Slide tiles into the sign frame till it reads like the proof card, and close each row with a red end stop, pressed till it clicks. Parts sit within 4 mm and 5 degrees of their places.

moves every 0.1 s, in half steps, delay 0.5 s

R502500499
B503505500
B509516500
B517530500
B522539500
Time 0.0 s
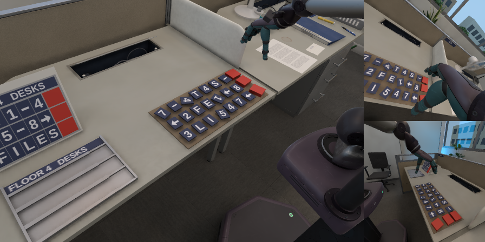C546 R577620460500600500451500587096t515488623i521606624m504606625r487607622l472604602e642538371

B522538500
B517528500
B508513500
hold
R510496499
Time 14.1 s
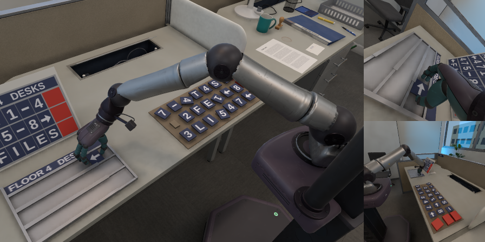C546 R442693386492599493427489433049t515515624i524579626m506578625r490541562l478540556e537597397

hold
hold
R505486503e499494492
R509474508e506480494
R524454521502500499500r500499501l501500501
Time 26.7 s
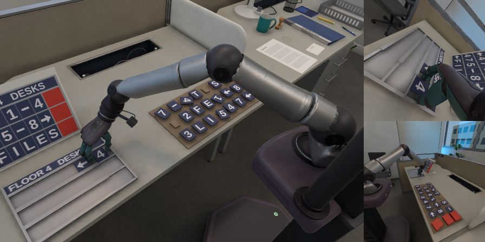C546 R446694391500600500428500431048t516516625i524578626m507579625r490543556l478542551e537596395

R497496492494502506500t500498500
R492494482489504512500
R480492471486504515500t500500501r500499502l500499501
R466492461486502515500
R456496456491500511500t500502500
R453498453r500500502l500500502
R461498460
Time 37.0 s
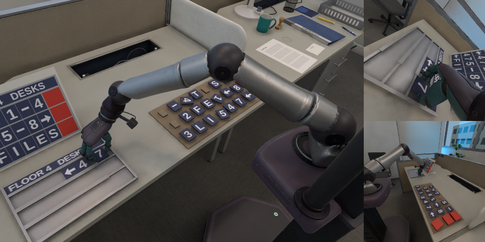C546 R447694391500600500426500433039t516519624i524574625m506574625r490543556l478541551e537595395

hold
hold
hold
Rm500501500
hold
R501496497
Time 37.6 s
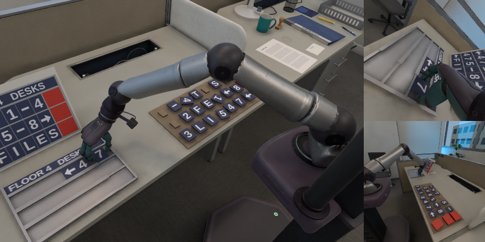C546 R446694391500600500426500433045t516516624i524577625m507576625r490543556l478541551e537595395

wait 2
Rr500498504l500500503
Rt499500500r500499503l500499503
R504498499r500498507l501498506
Rt499501500r500499504l500499504
Rl500500503
R502498499498500501500r500500502l500500502
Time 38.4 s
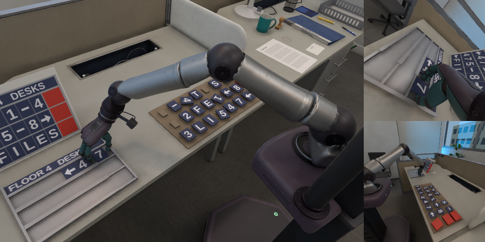C546 R446694391500600500426500433048t516515624i524578625m507578625r490543556l478541551e537595394

R496496493494500506500
R489496485489498512500r500500502
R477494474486498515500r500500502l500500501
R465494465488498515500l500500501
R456494458491500509500r500500502
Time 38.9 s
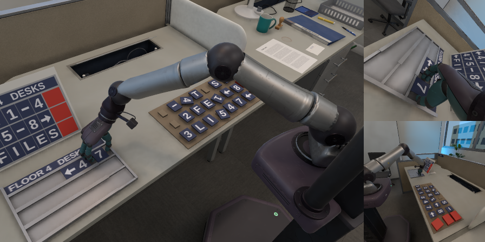C546 R447694391500600500426500433048t515515624i524578625m507578625r490541562l478540557e537595394

R454496452
R461498460
R471498470
R484498484501500502500
hold
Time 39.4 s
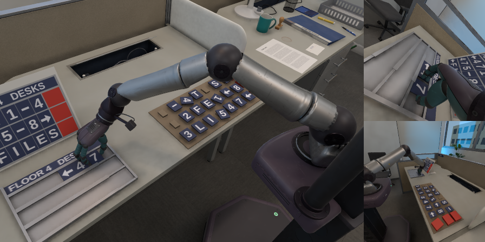C546 R442693386492599493427489433048t515515624i524578625m507578625r490540565l478540559e537597397

R501498497
hold
hold
R505488503e500494494
R511474507500502500500
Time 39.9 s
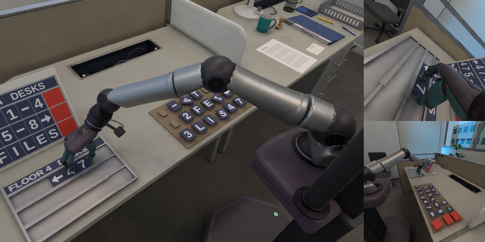C546 R434693379491599491427487433048t515515624i524578625m507578625r490540566l478540559e534603393

R525454519500512500500
R544442532502526499500
R569444549503542497500
R589456563503556495500
R605474574504564492500e566390503
R613486580503570491500e565404499
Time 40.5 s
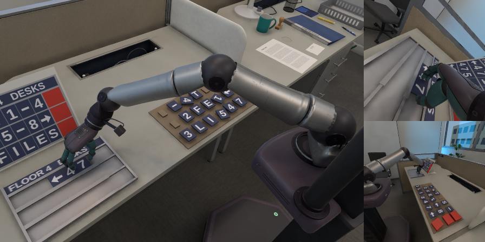C546 R435691380491599491426487434048t515515624i524578625m507578625r490540566l478540559e535602393

R616496583503572491500e563418498
R617498585501574491500
R617500585501574491500
R616500583501574489500
R616500583499574490500
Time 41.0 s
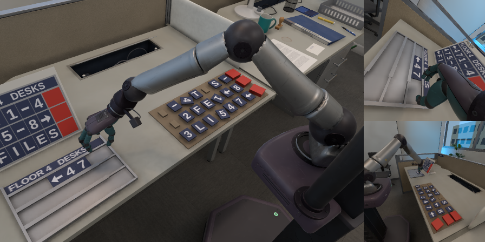C546 R451682392491600496408490463048t515515624i524578625m507578625r490540566l478540559e545579395

R616500583499574492500
R618500587498574494500e543468509
R618502587499574498500e541474516
R618502587499574498500e537478515
R616502583502574499500
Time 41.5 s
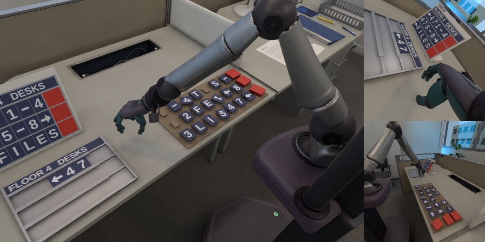C546 R475681410497600500401497516048t515515624i524578625m507578625r490540566l478540559e559564397

R616502583501574497500
R616502583502574499500
R615500586500574500500
R616500588500574500500
R615500586500574500500
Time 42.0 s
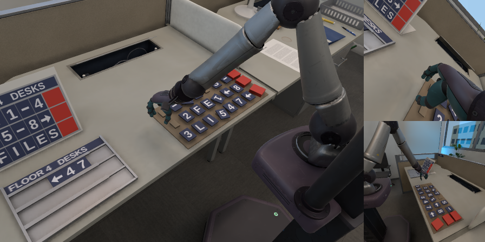C546 R499681428499600499424500565048t515515624i524578625m507578625r490540566l478540559e568557398

R615500586499574498500
R615498584499574498500
R615498584500574500500
R611500581500570500500
R604502577500566500500
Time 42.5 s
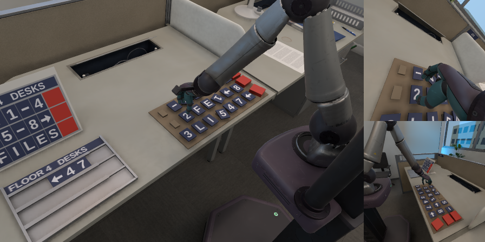C546 R523682447499600500468500595048t515515624i524578625m507578625r490540566l478540559e574554400

R589504565499556498500e503514533
R572508552501546497500e499514528
R552510535501532497500e492516522
R533514523502520499500
R519516513500510500500
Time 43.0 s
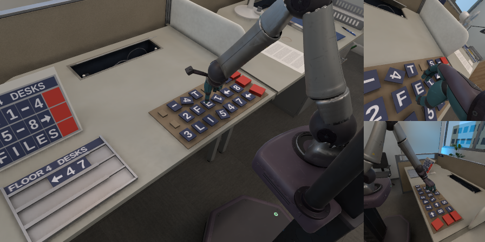C546 R547682464499600500521501598048t515515624i524578625m507578625r490540566l478540559e577554406

R508516504
R503512501
hold
R502500499
hold
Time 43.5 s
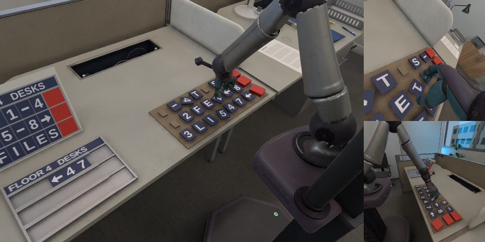C546 R559684474500600500547500588048t515515624i524578625m507578625r490540566l478540559e578557412

hold
R500512500500502500500
R499524503
R499532503
R501530502500502500500
R502522499
R502514499
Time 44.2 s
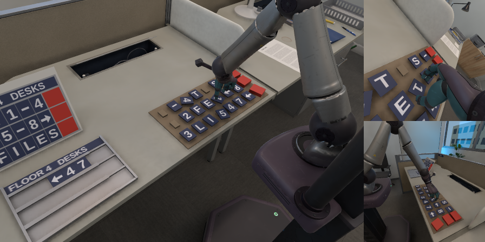C546 R560686474500600500548500588048t515515624i524578625m507578625r490540566l478540559e576558413

R502506499
hold
hold
R502500499
hold
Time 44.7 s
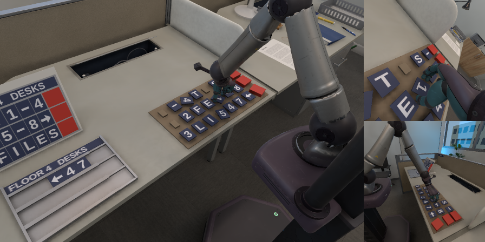C546 R559692475500600500549500587048t515515624i524578625m507578625r490540566l478540559e573562416

hold
Rt500505500i500495500m500495500
hold
Rt500505500m500495500
Rt501507499m500498499r500500499
Rt502521495i499492498m499492497r500500497l501500498
Rt503533490i499485497m499486495
Rt502530492r500500497l501500497
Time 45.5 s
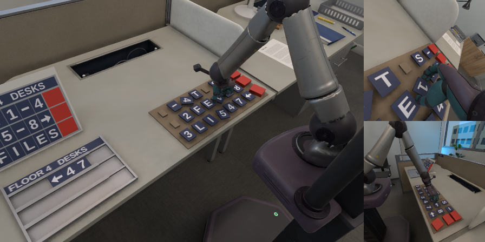C546 R559693475500600500549500587046t515516624i524577625m507578625r490540566l478540559e572563416

Rt502528492i499484497m500485496r500500497
R503494501t502525493i498486497m500486496l500500498
R504482501t502521495i499489498m500489498r500500497l500500498
R493468492501492502500t501517496i499491498m499492498l500500498
R476456479501480502500t501514497i499493499m500493498r500500497l500501498
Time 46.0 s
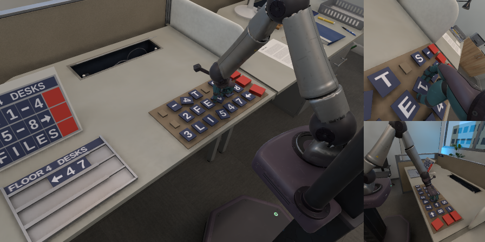C546 R559693475500600500549500587039t515521624i523574625m506574625r490540564l479540558e572563416

R449454460500462500500t501511498i499494499m500494498l500501498
R427462444500446500500t501510498i499495499r499501497l500501498
R409474431500434500500i500494499m500495499l500501498e498476450
R400486422500426500500t500513498i500493499m499494499
R394494417500422500500t501516497i499492499m499493498r500501499l500501499
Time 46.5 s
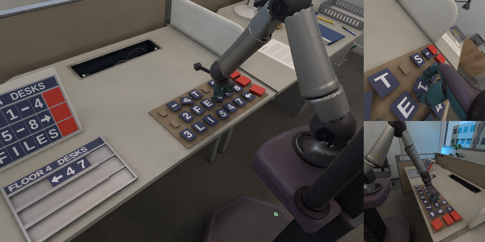C546 R559691475500600500549500587039t515521624i524574625m506574625r491540560l479540554e573561415

R392498416500420500500t501518497i499491499m499491498r500502499
R392498416501420502500
R392498416499420503500t501516497m500492498
R392498416499420503500t501515497i499492498m500493498
R392498416498420501500t501512498i499494499m500494499
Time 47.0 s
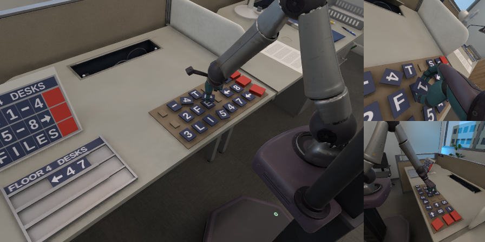C546 R544683463500600500513500599040t515520624i524574625m507574625r490541557l478541551e575555406

R392498416500420500500t501510498i500495499m500495499
R392496416501420502500
R390496417501420502500t500509498
R390496419499420503500t500510498
R390496417499420503500t501512498i499494499m500494498
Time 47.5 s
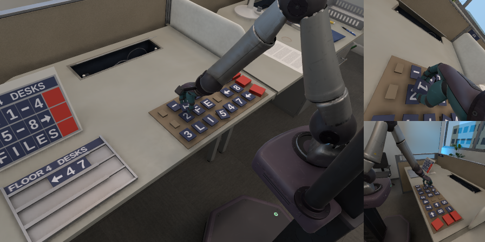C546 R521683446500600500455500590039t515520624i524574626m506574625r490543556l478542551e573555400

R390498419499420503500t501514498i499493499m500493498
R390496417499420503500t501515498
R390496419499420503500t501516497
R390496417498420501500t501515497e442556505
R390498419498420501500t501513497m500494498e436566498
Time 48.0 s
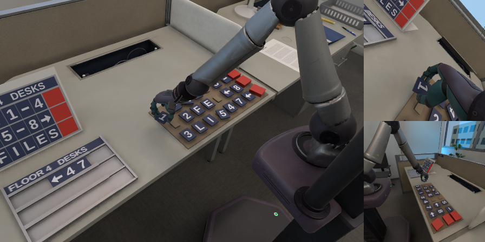C546 R497683428501600500413500550040t515519624i524574625m506574626r490543556l478542551e569558402

R391498420499422503500t501512498i499494499e430574494
R396500423499424503500t501511498m500495499e431584496
R408502432499432503500t501512498
R424508443501444502500t501513498m500494499
R446516457501458502500
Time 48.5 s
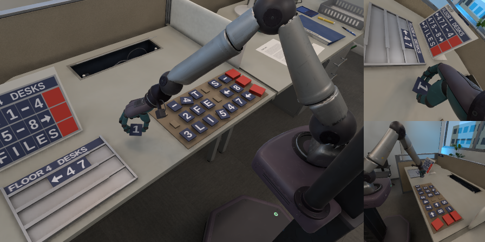C546 R474683410501600500400501493039t515520624i524574626m506574625r490543556l478542551e560566406

R465524470499472503500
R482528483498484501500
R491524492t501512498
R499516496
R500508500501500502500
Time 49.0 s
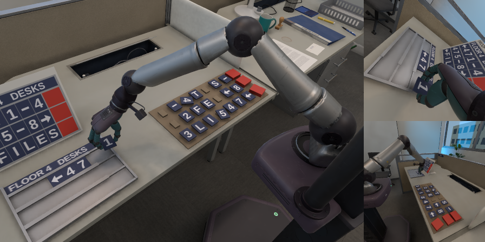C546 R453684394501600500418500443040t515520624i523574626m507574625r490543556l478542551e546583404

R502502499t501511498
hold
hold
R505508496
R507518496500502500500
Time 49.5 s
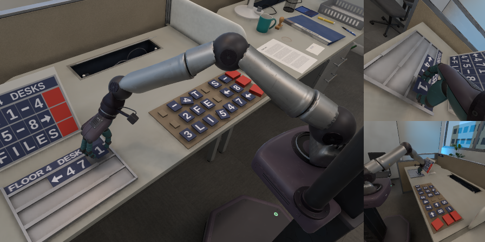C546 R448689390500600500426500433039t515520624i523574626m507574625r490543556l478542551e541592403

R507524496
R504518499
R500510500
R501504502
R499500503
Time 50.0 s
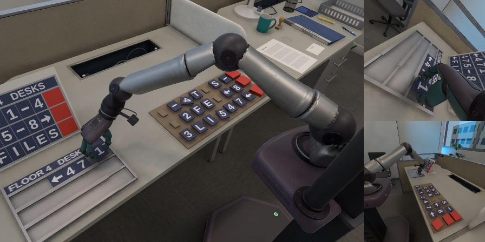C546 R448690390500600500426500433040t515519624i523574625m507574625r490543556l478542551e541593403

R499500504
hold
hold
hold
R502498499t500506499i500497499m499497499
